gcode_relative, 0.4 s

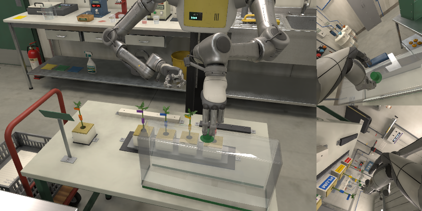R 438 -89 191, 98 18 -14, -17 98 6, 10, tips 17 32 123, 18 69 124, 7 47 80, -11 43 71. L 837 103 292, 0 0 -100, -98 -17 0, 53, tips 13 -16 134, 26 -85 135, 7 -86 135, -11 -43 71. Base. Camera 1500 142 776, -81 -24 -54, -27 96 -3

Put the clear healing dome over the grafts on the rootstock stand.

T1 G91 G1 X0.6 Y1.3 Z-0.9 A0.0 B0.0 C0.0 S9.5
T2 G91 G1 X-0.9 Y2.6 Z0.0 A0.0 B0.0 C0.0 S53.3
